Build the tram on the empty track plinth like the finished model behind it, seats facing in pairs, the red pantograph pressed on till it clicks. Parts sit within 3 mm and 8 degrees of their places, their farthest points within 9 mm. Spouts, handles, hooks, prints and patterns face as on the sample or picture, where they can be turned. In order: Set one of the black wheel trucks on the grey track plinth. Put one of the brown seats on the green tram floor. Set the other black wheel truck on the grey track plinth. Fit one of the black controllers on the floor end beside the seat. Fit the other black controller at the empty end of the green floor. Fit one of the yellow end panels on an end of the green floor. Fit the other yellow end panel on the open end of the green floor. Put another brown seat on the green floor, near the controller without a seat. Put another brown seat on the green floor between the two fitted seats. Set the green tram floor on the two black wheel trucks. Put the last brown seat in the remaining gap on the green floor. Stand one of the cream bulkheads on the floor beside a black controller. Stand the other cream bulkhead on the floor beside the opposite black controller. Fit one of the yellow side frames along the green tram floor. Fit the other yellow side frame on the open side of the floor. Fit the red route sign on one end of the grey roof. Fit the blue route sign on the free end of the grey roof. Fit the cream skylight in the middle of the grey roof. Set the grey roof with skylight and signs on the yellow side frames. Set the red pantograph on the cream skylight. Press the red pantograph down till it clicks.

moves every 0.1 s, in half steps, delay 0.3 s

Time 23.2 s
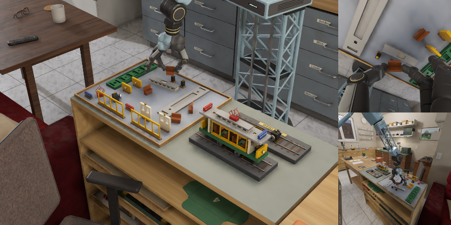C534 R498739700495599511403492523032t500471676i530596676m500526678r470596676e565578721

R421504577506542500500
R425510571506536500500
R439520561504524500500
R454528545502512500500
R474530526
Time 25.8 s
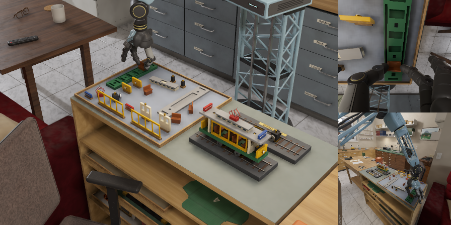C534 R468751730498600504429496570029t500472675i530596676m500525677r470596676e534587731

hold
R500504500t500512496m500480493
Rt500505499m500491498
Rt500501500m500499500
R500504502t500500499m500501500
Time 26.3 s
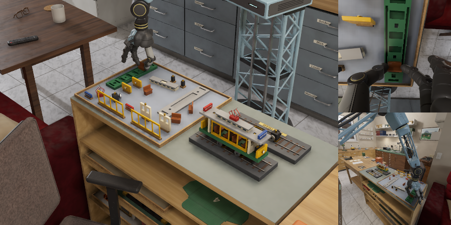C534 R468752731497600499429499570030t500472675i530595677m500526678r470594676e531585736

Rt500500499
R500502502
R500498500t500499500i500502499m500501500r500502499
R500490500t500494501i500509496m500505500r500509496
R500474500t500490501i500517491m500509500r500516492
R500458498t500492501i500521487m500507500r500517490
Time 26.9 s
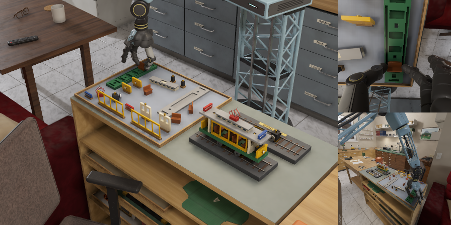C534 R467752731497600499429499570035t500470675i530595677m500529678r470595676e531585736

R492444478t500496500i500515489m500503500r500516489
R480442456500502500500i500510492r500514490
R469460428502510500500i500509492r500510492
R461482410502516500500i500509492r500505495e527538440
R459498400502518500500i500505496
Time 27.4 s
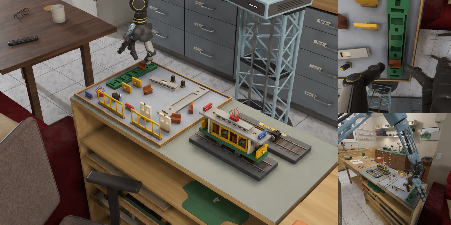C534 R466743728497600499429499570052t500461676i530616665m500536678r470616664e535581737

R457502398502520502500i500505496r500503497
R457502400502522502500r500503497
R457502400502522502500r500503497
R457504400500520500500i500502498r500503497
R459502402500520500500r500503497
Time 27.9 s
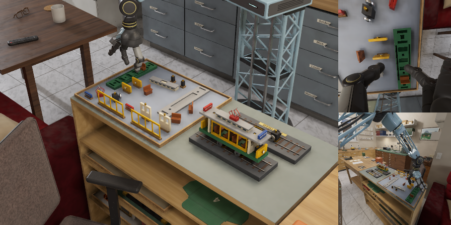C534 R457739708497600501439497579052t500461676i530623659m500536678r470619662e541590723

R459504408500520502500
R463506412500518502500t500501500
R471514428500512500500
R477520446500506500500i500503497r500506495
R484522468
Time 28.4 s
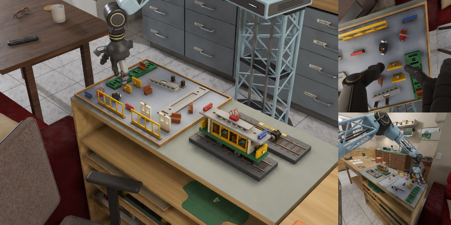C534 R446739680498600504456495590052t500461676i530623659m500536678r470616665e540607712

R490518482
R496514494r500505496
R498508498498500502500r500505496
Rr500505496
Rr500504496
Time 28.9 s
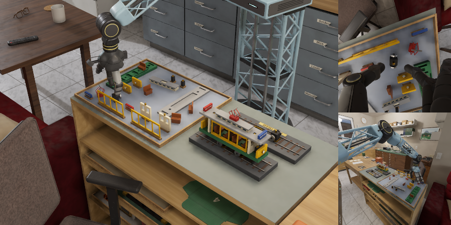C534 R441744670498600505460495592051t500462676i530622659m500536678r470618663e536620708

R500500502
hold
hold
R500500500
R500504500t500504500i500502498m500496500
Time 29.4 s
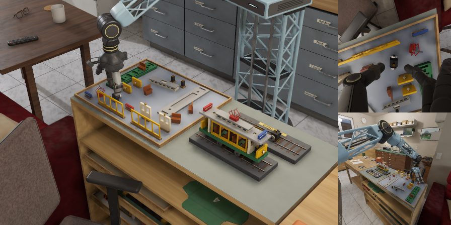C534 R441745670497600504460495592051t500462676i530622659m500536678r470624657e536621708

R500512500t500505500m500495500
R502518500498500498500t500505500m500495500
R502522500t500505500m500495500
R500520500t500505500m500495500
R500520500t500505500m500495500
R500516500t500505500m500495500
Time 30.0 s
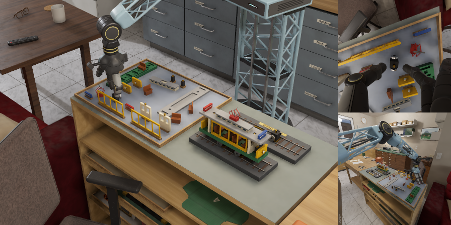C534 R441748670498600503460496592041t500466676i530621660m500531678r470625657e535622708

R500512500t500505500m500495500
R500506500t500505500m500495500
Rt500505500m500495500
Rt500505500m500495500
Rt500503499m500495498r500500501
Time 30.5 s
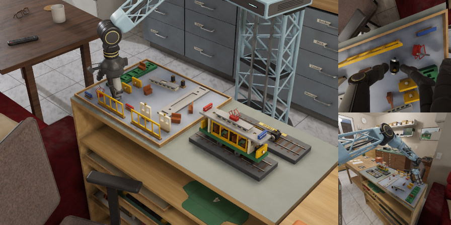C534 R441752669498600503460496592027t500474676i530621660m500524678r470625657e534624708

Rt500508497i500500499m500487495r500495505
Rt500513495i500496503m500480492r500493506
Rt500514494i500493505m500478491r500491508
Rt500514495i500494504m500478491r500492506
Ri500497502r500492506
R502490500i500499500r500492506
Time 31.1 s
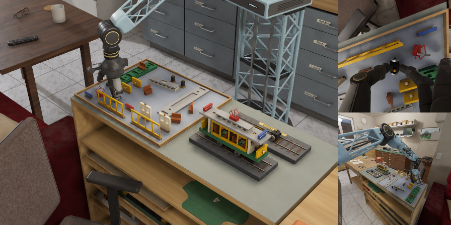C534 R441752669498600503460496592021t500477676i530617663m500521678r470621661e534625708

R504472500r500492505e514486496
R522456490e530472492
R552450477e550456489
R580460465502496502500i500505497r500496502e566450483
R596474459502494504500r500494503e576454479
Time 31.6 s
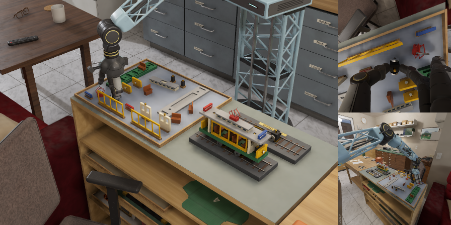C534 R441750670498600503460496592020t500477675i530604673m500521678r470608670e535623708

R602488457502492504500e580464477
R602494457502492502500r500495502e580472479
R604494457502490502500r500496502
R604496457502490504500r500496502
R604496457502490504500
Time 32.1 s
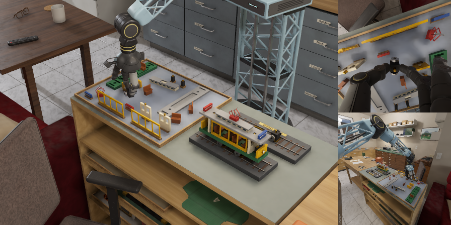C534 R461742661496600503457495590020t500477675i530607671m500521678r470600674e551612703

R602494457502492504500
R602496457500490502500
R604496457500490502500
R604494455500490502500
R604494455502492504500
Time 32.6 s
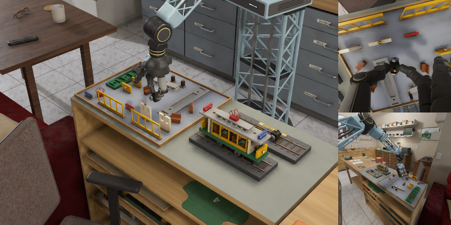C534 R487741649492600504450492586020t500477675i530608671m500521678r470596676e572606699

R602496457502492504500e582500493
R602498457500490504500e582502495
R604496457500490504500e576500499
R604496457500490504500e574500501
R604496457500490504500
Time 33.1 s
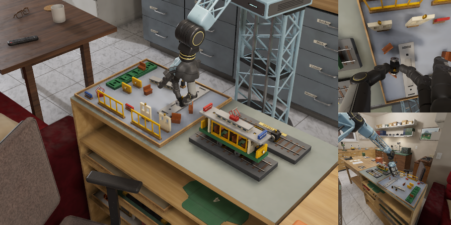C534 R513739638489599504443490582020t500477675i530608671m500521678r470595676e591603697

R602496457500490502500
R602496457500492502500
R602494457500492504500
R604496457500490504500
R604496457500490504500
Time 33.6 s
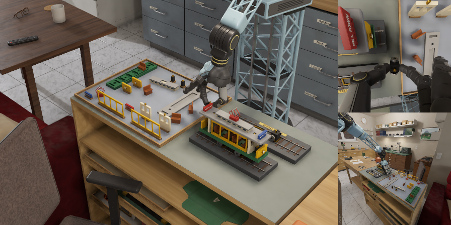C534 R540739626485599503437488577020t500477675i530608671m500521678r470595676e610604697

R600498457498492502500
R596504459498494502500
R584514465500496502500
R566524473
R544528482500498500500
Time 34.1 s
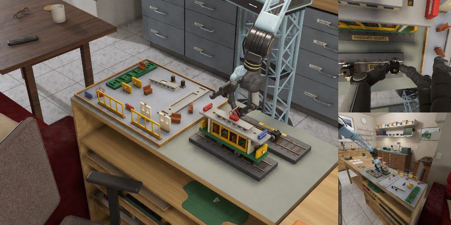C534 R563738616482598502432486572020t500477675i530608671m500521678r470595676e626607699

R522528492
R508520498
R500514500
R498506500
hold
